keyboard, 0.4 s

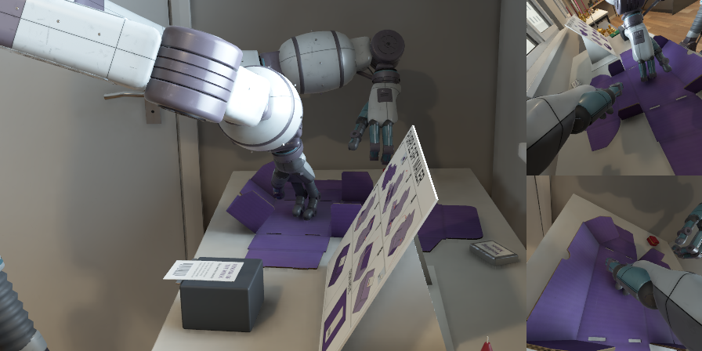R 42 534 1511, -6 99 -15, 49 16 86, 0, tips 83 118 98, 33 100 130, 7 103 135. L 249 444 1708, -5 99 15, 1 -15 99, 0, tips 83 -118 98, 33 -100 130, 7 -105 137. Base. Camera 543, -1 27 96, 100 4 0

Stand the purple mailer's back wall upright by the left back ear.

L> d14 f40 s4 q1 j2
